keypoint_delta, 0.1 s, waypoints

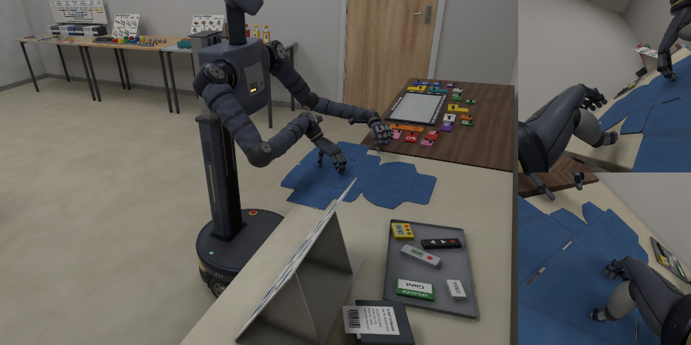R 252 786 1453, 1 100 -1, 87 -1 -49, 76, tips 15 1 124, 21 92 125, 4 91 125, -12 93 121, -28 93 108. L 477 750 1558, 1 64 -77, -1 77 64, 60, tips 15 -9 124, 21 -84 126, 4 -85 125, -12 -85 122, -28 -87 109. Base. Camera 1543, -3 48 88, 100 6 0

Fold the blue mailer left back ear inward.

R497503501509503495501499499t501502501i501500501m500501501r500500500l500500500 L499499500502505504504499497t500501500i500500500m499501500r500499500l500500500 B500500501
